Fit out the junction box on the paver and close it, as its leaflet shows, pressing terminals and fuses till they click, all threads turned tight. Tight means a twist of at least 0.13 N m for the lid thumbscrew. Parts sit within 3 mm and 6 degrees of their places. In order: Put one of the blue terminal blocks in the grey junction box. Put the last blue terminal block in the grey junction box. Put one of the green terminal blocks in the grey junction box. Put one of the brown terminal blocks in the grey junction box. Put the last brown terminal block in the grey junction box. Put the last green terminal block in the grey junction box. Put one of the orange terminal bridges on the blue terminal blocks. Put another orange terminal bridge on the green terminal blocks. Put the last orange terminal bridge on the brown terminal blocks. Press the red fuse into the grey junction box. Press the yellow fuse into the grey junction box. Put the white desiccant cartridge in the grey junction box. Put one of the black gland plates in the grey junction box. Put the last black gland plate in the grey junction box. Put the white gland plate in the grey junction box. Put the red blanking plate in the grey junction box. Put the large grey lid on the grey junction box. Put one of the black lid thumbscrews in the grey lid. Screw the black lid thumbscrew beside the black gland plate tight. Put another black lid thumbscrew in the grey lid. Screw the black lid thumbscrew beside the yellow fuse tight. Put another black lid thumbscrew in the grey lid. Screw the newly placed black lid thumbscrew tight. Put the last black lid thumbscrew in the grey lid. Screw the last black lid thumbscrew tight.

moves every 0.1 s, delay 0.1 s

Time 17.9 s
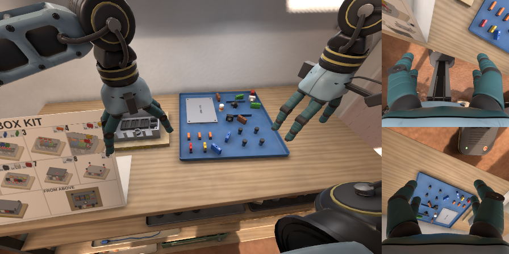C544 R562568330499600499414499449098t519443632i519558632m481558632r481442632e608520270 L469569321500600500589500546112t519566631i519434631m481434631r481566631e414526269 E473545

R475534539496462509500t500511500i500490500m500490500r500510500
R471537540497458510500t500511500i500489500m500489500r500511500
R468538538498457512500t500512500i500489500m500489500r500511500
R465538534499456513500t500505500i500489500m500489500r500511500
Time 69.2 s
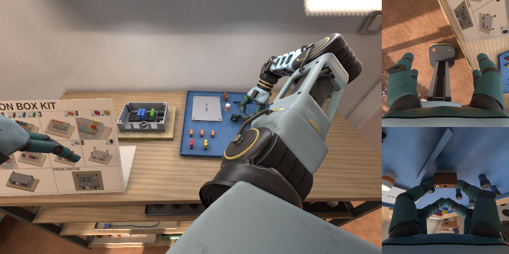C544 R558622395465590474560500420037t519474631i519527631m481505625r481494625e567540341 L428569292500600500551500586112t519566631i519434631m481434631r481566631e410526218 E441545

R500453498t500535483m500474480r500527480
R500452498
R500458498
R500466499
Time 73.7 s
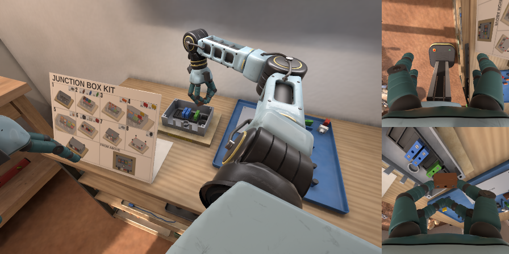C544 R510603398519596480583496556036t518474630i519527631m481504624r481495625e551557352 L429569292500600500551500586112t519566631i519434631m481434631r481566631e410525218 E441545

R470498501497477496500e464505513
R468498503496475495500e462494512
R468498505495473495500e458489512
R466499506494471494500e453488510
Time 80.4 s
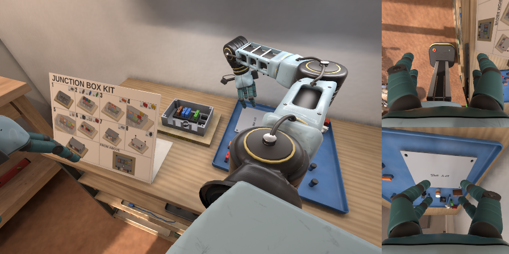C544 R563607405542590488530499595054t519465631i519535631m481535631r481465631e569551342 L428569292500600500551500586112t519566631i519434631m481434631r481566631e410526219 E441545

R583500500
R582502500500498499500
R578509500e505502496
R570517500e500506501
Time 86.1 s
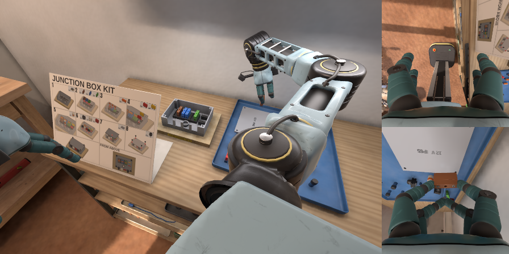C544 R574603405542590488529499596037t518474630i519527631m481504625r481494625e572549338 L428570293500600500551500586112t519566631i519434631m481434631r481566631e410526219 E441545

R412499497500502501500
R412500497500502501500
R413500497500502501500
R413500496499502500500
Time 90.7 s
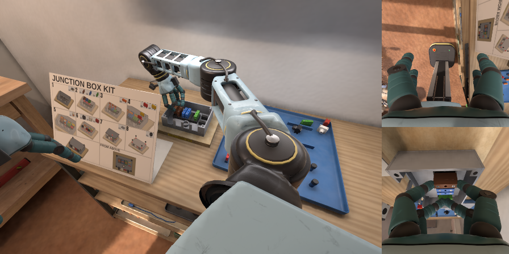C544 R485613403543589487535497594037t518474630i519527631m481504625r481494625e516557357 L429570292500600500551500586112t519566631i519434631m481434631r481566631e411525218 E441545

Ri498449467
Ri498449467
Ri498449467
Ri498449467
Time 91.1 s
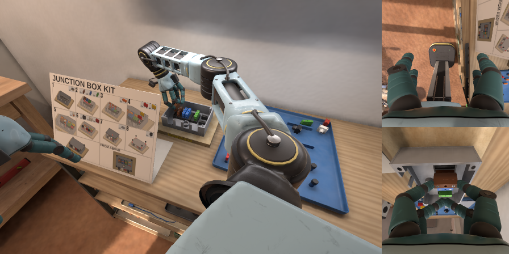C544 R485610404543589486535497594037t518474630i519527631m481504625r481494625e516557357 L429570292500600500551500586112t519566631i519434631m481434631r481566631e411525218 E441545

Ri498449467
Ri498449466
R501500498i498449466
R500504498i498449466
R500509498i498449466
R500514498501500501500i498449466
R500516498i498449466
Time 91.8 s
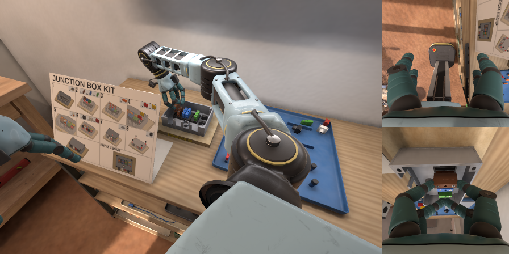C544 R485612404544589486535497594037t518474630i519527631m481504625r481494625e516557357 L429570292500600500551500586112t519566631i519434631m481434631r481566631e411525219 E441545

R501515498i498449466
R501511498i498449466
R501507498i498449466
Ri498449466
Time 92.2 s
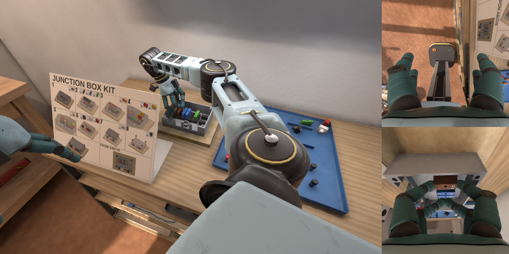C544 R485616403543589487535497594037t518474630i519527631m481504625r481494625e516559357 L429570292500600500551500586112t519566631i519434631m481434631r481566631e411525218 E441545

Ri498449466
Ri498449466
Ri498449466
Ri498449466
Ri498449466
R501502498i497449466
R501505498i497449466
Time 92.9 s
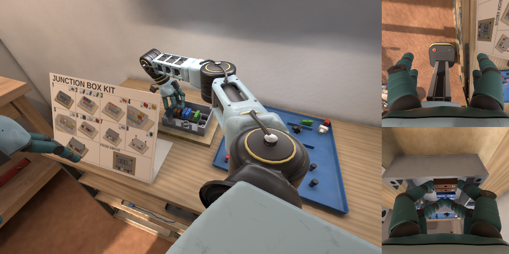C544 R485617403543590487535497594037t518474630i519527631m481504625r481494625e516559357 L429570292500600500551500586112t519566631i519434631m481434631r481566631e411525219 E441545

R501508498i497449466
R501509498i497449466
R500509499i497449466
Rt501532487i497449466
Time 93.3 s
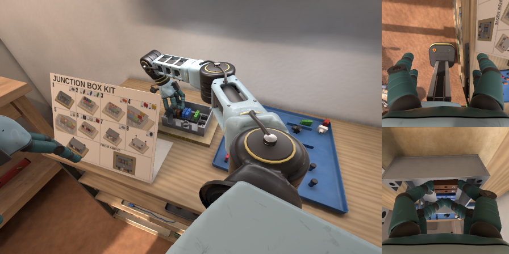C544 R485618404542590488535497594036t518475630i519527631m481504625r481494625e515560358 L429570293500600500551500586112t519566631i519434631m481434631r481566631e411526219 E441545

Rt500534485i500449469
R501507498499499499500
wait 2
R501502498
R501497498t501526490i500458480m500480487r500521487
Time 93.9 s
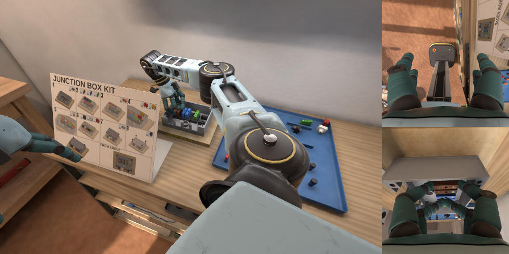C544 R484618404542590488535496594036t518475630i519528631m481504625r481494625e515560358 L428570293500600500551500586112t519566631i519434631m481434631r481566631e411526220 E441545

R501497498t500509498i500484496m500493496r500508496
Rt500499500i500501500m500501500r500499500
R501498498t500497500i500503500m500503500r500497500
Rt500495500i500505500m500504500r500495500
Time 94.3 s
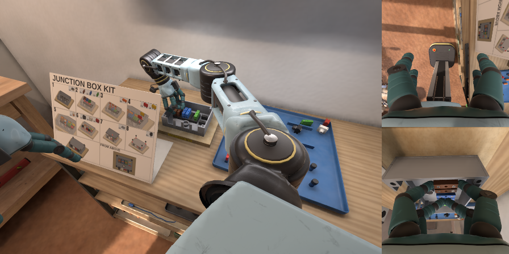C544 R485618404543590487534497594040t518473630i519529631m481506625r481493626e516559357 L429570293500600500551500586112t519566631i519434631m481434631r481566631e411525219 E441545

Rt500491501i500507500m500519504r500483504
Rt500492501i500507500m500522505r500480505
Rt500498501i500507500m500521505r500481505
Rm500513503
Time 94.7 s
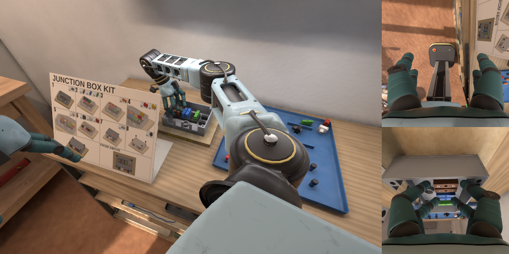C544 R485618404543589487534497594055t518465631i519536631m481522629r481478629e516559357 L429570292500600500551500586112t519566631i519434631m481434631r481566631e411525219 E441545

Ri500501500m500507501r500493501
R501498498i500499500m500504501
R501491498i500498500
R502483498501501500500t501498500i500501500m500504500r500496500
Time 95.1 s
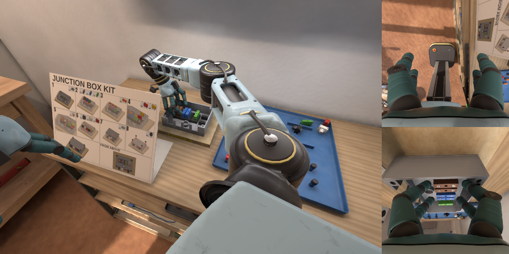C544 R485617403543589487534497594055t518467631i519538631m481531631r481469631e516559357 L429570292500600500551500586112t519566631i519434631m481434631r481566631e411525219 E441545

R508476498503505500500i500499500
R516473498507511500500i500498500m500503500
R529476498513522499500t500499500
R540483499518531499500
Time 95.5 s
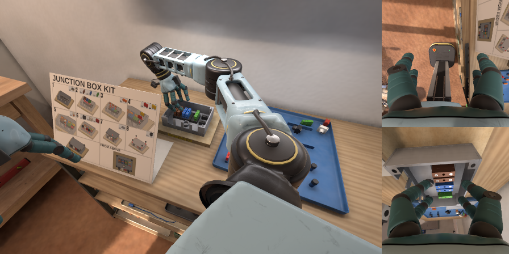C544 R489610404542590489543491590055t519465631i519536631m481535631r481466631e522556358 L429570292500600500551500586112t519566631i519434631m481434631r481566631e411525219 E441545

R548491499521537500500
R551497499522540500500
R551500499522542501500
R551501499522543501500
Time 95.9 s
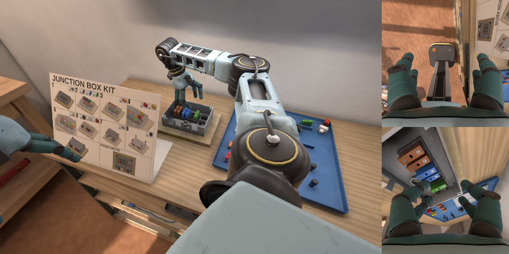C544 R503608404538592494574474562054t519465631i519536631m481535631r481465631e539555356 L429570292500600500551500586112t519566631i519434631m481434631r481566631e410525218 E441545

R550502500521543502500
R550502500521543503500
R550502501520543504500
R550502501520544504500
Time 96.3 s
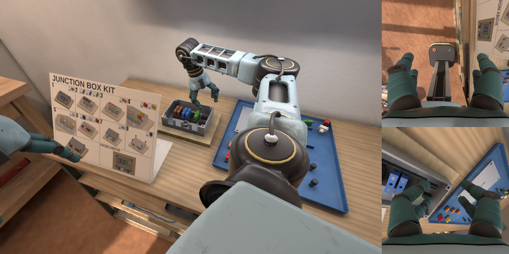C544 R516609405534594498592467522054t519465631i519536631m481535631r481465631e550554353 L428570292500600500551500586112t519566631i519434631m481434631r481566631e410525219 E441545

R549502501520544505500
R549502501519544505500e535498478
R550501501519544506500e534500477
R550501501518544506500
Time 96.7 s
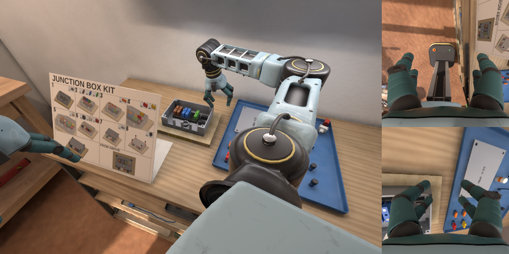C544 R533610406529596504590474465054t519465631i519536631m481535631r481465631e565552344 L428569292500600500551500586112t519566631i519434631m481434631r481566631e410525219 E441545

R550500501517544507500
R550501500517544507500
R551500500516544508500
R552499500516545509500e524503474
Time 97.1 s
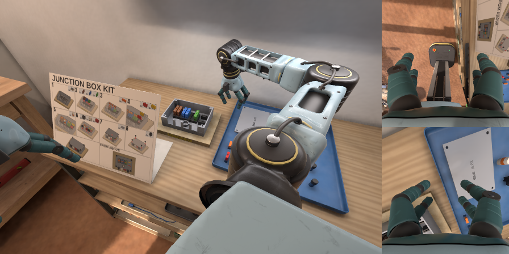C544 R548611407524597509565491425054t519465631i519535631m481535631r481465631e574552336 L428569293500600500551500586112t519566631i519434631m481434631r481566631e410525219 E441545

R552498500516545509500
R553498499515545510500
R554498497514544510500
R555498497514544511500e517506474
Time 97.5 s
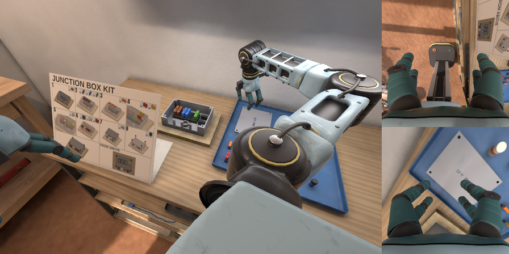C544 R562610408520597513528507404054t519465631i519535631m481535631r481465631e580553330 L428570293500600500551500586112t519566631i519434631m481434631r481566631e410526219 E441545

R556497496514544512500e515509474
R557497495513545512500e513511476
R557497493512545513500e511511478
R558497492512545514500
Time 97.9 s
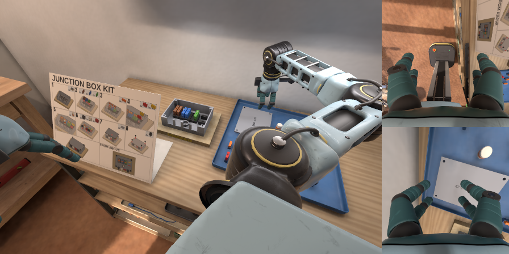C544 R579610407515597519480522404054t519465631i519535631m481535631r481465631e585555322 L428569293500600500551500586112t519566631i519434631m481434631r481566631e410526219 E441545

R559497491511544514500
R560497490511544515500
R560497488510544515500e505511486
R561497487510544516500
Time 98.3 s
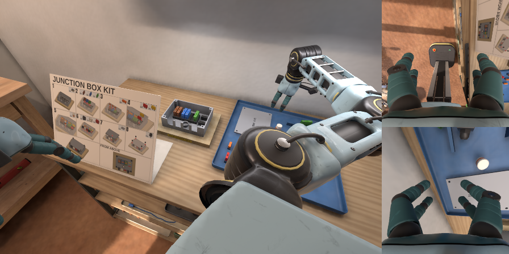C544 R597610405510597524436525428054t519465631i519535631m481535631r481465631e587559316 L428570293500600500551500586112t519566631i519434631m481434631r481566631e410526219 E441545

R561500486509544516500
R561504485508544517500
R557511485508543517500
R550518486507540516500
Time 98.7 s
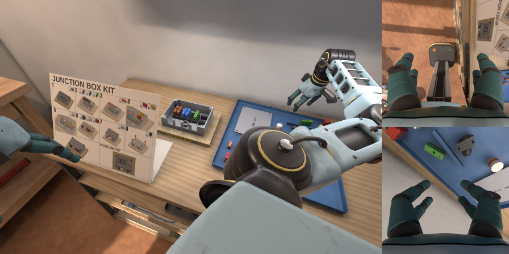C544 R617610401504595530405513473054t519465631i519535631m481535631r481465631e588562313 L428570293500600500551500586112t519566631i519434631m481434631r481566631e410526219 E441545

R537522489506533513500
R523522492504524510500
R512517495502514506500
R505511497
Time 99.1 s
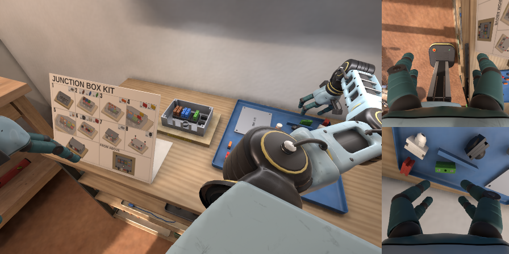C544 R626616399502594534400501502054t519465631i519535631m481535631r481465631e588564314 L428570293500600500551500586112t519566631i519434631m481434631r481566631e410526219 E441545

hold
R500502499
hold
hold
